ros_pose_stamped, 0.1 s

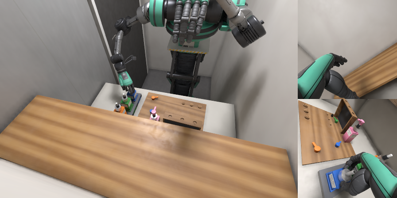R 389 -317 113, -1 -1 -100, 74 67 -1, 33, tips 14 23 124, 24 71 125, 7 70 125, -10 40 61, -22 40 54. L 582 2 624, 50 0 -87, -87 0 -50, 96, tips 15 12 123, 21 -106 124, 4 -106 125, -13 -107 122, -28 -104 102. Base. Camera 980 46 855, -57 -23 -78, -28 96 -8
right_pose: {position: {x: 0.3891, y: -0.3172, z: 0.1134}, orientation: {x: -0.407, y: -0.913, z: 0.004, w: 0.002}}
right_gripper: {position: 0.0327}
right_thumb: {thumb_x: 0.0141, thumb_y: 0.0229, thumb_z: 0.1240}
right_index: {index_x: 0.0236, index_y: 0.0708, index_z: 0.1250}
right_middle: {middle_x: 0.0066, middle_y: 0.0704, middle_z: 0.1250}
right_ring: {ring_x: -0.0097, ring_y: 0.0403, ring_z: 0.0607}
right_little: {little_x: -0.0216, little_y: 0.0401, little_z: 0.0544}
left_pose: {position: {x: 0.5819, y: 0.0020, z: 0.6245}, orientation: {x: -0.685, y: 0.682, z: -0.181, w: 0.181}}
left_gripper: {position: 0.0960}
left_thumb: {thumb_x: 0.0151, thumb_y: 0.0120, thumb_z: 0.1231}
left_index: {index_x: 0.0211, index_y: -0.1057, index_z: 0.1242}
left_middle: {middle_x: 0.0040, middle_y: -0.1062, middle_z: 0.1253}
left_ring: {ring_x: -0.0125, ring_y: -0.1069, ring_z: 0.1215}
left_little: {little_x: -0.0281, little_y: -0.1044, little_z: 0.1022}
base: {forward: 0.0000, left: 0.0000, turn_left: 0.000}

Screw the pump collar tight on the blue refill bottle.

right_pose: {position: {x: 0.3903, y: -0.3175, z: 0.1140}, orientation: {x: -0.174, y: -0.985, z: 0.000, w: 0.001}}
right_gripper: {position: 0.0374}
right_thumb: {thumb_x: 0.0141, thumb_y: 0.0199, thumb_z: 0.1240}
right_index: {index_x: 0.0236, index_y: 0.0738, index_z: 0.1250}
right_middle: {middle_x: 0.0066, middle_y: 0.0734, middle_z: 0.1250}
right_ring: {ring_x: -0.0098, ring_y: 0.0404, ring_z: 0.0611}
right_little: {little_x: -0.0214, little_y: 0.0401, little_z: 0.0545}
left_pose: {position: {x: 0.5823, y: 0.0017, z: 0.6243}, orientation: {x: -0.685, y: 0.682, z: -0.181, w: 0.181}}
